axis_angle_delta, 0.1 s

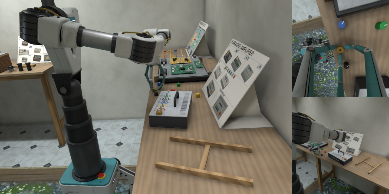R 398 202 12, 1 0 -100, 77 -63 0, 33, tips 0 -23 199, 20 12 200, -20 11 199. Base. Camera 549 -999 471, -16 91 -38, 99 13 -9

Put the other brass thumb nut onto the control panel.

position: -0.1 0.0 -0.2; rotation: -0.60 0.79 0.15 0.2; gripper: 2.4; thumb: 0.0 0.4 0.0; index: -0.4 -0.3 0.0; middle: 0.4 -0.2 0.0
base: 0.0 0.0 0.0
